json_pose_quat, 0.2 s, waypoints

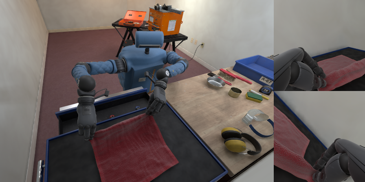R 687 -566 207, 19 -25 -95, 97 -10 22, 1, tips 15 33 124, 24 50 125, 6 50 126, -14 43 56. L 666 -274 210, 18 -61 -77, -93 15 -33, 0, tips 17 -38 125, 24 -54 126, 6 -54 125, -14 -42 56. Camera 1043 -533 715, -69 34 -64, 42 91 3
{"right": {"position": [0.687, -0.566, 0.207], "rotation": [0.160, 0.743, 0.650, -0.012], "gripper": 0.001, "thumb": [0.015, 0.033, 0.124], "index": [0.024, 0.050, 0.125], "middle": [0.006, 0.050, 0.126], "ring": [-0.014, 0.043, 0.056]}, "left": {"position": [0.666, -0.274, 0.210], "rotation": [0.123, 0.573, -0.747, 0.313], "gripper": 0.000, "thumb": [0.017, -0.038, 0.125], "index": [0.024, -0.054, 0.126], "middle": [0.006, -0.054, 0.125], "ring": [-0.014, -0.042, 0.056]}}

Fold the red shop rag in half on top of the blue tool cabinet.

{"right": {"position": [0.687, -0.556, 0.246], "rotation": [0.176, 0.732, 0.658, 0.019], "gripper": 0.000, "thumb": [0.019, 0.057, 0.115], "index": [0.023, 0.038, 0.119], "middle": [0.006, 0.038, 0.119], "ring": [-0.013, 0.042, 0.057]}, "left": {"position": [0.654, -0.266, 0.249], "rotation": [0.092, 0.576, -0.742, 0.331], "thumb": [0.020, -0.063, 0.115], "index": [0.023, -0.039, 0.120], "middle": [0.006, -0.043, 0.120], "ring": [-0.013, -0.043, 0.056]}}
